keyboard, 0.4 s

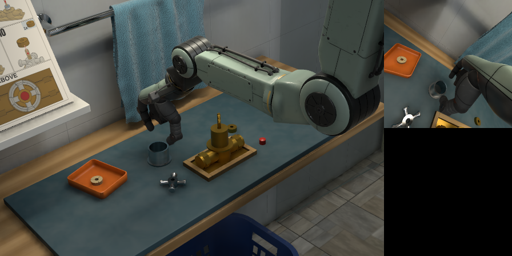R -113 728 1145, 1 100 0, -62 1 79, 39, tips 20 16 139, 20 96 140, 8 53 90, -13 49 80. Camera 814, -3 53 85, 100 6 0

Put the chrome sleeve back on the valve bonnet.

> a4 f3 w1 q2
